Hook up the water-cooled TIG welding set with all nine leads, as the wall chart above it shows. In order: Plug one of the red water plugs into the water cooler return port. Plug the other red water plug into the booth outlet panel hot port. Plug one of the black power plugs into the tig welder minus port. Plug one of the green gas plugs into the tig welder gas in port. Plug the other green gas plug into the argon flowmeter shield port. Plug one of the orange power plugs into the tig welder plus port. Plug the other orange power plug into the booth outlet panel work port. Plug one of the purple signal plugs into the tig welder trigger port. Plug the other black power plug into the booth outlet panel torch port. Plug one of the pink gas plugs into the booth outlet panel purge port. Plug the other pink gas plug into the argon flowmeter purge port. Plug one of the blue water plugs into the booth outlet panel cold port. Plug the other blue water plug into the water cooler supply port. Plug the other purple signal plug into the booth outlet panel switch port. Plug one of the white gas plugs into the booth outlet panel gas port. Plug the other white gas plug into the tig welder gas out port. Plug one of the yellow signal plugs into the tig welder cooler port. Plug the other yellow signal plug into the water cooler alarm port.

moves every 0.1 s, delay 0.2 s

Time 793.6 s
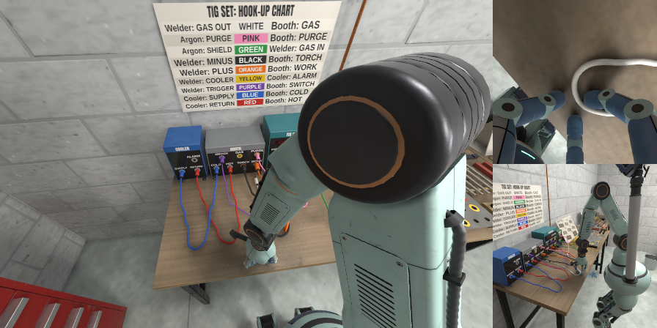C546 R514668296502600500579499561013t500484644i512507644m488507644e530523279 E492546

Rt500497504i504502505m496503505
Rt500497504
Rt500498504i504502505m497503505
Rt500501502i499500502m501499502
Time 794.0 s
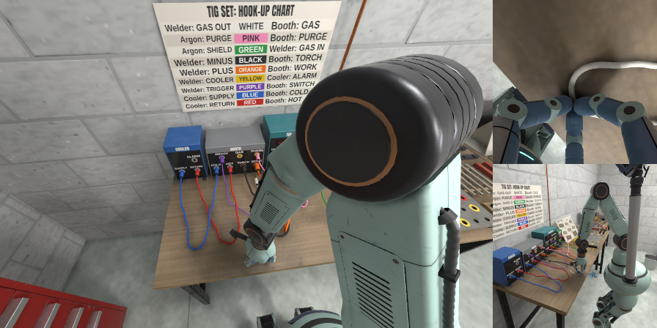C546 R514668297502600500579499561006t500487644i508505643m490505643e530523279 E492546

Rt500502501i498499501m503499501
Rt500504501i497498501m504498501
Rt500504500i496498500m504497500
Rt500505500i496497500m505497500
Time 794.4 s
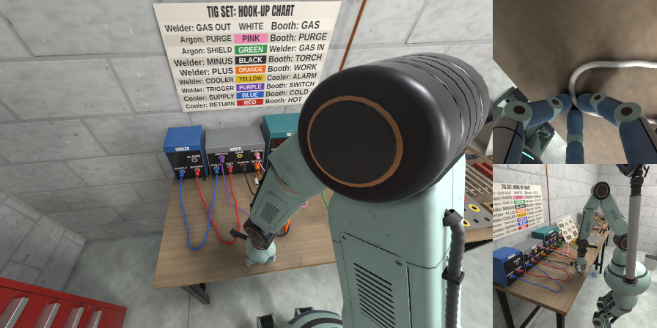C546 R514668297501600500579499561007t500488646i509505646m490506647e530522279 E492546

Rt500506499i495497499m506497499
R500505500t500506499i494496499m506496499
R500506500t500502499m507496499
Rt500504498i496497498m505497498
R500507500t500508496i491495495m509495495
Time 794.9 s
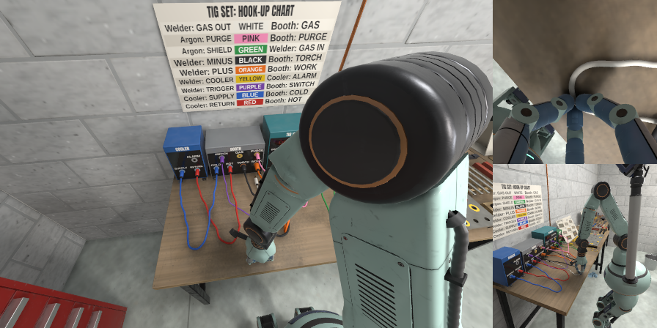C546 R513668297501600500579499561003t500491648i508505648m492505648e530522279 E492546

Rt500512495i487493492m513493492
Rt500513494i485492491m515492491
hold
hold
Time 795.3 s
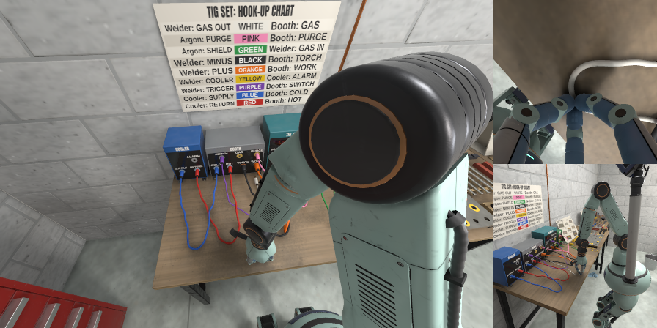C546 R514668297501600500579499561000t500492648i507504648m493504648e530522279 E492546

R495501497
R489495493
R479485489
R472476485
R467473483m513493492
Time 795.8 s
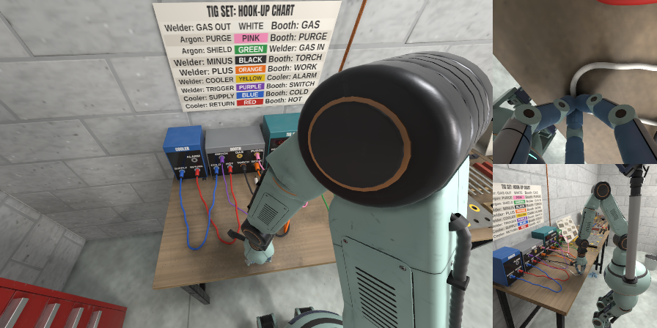C546 R511666295502600500579499561000t500493647i508505648m494503647e530521275 E492546

R465476484
R462479486
R460482487
R459484488
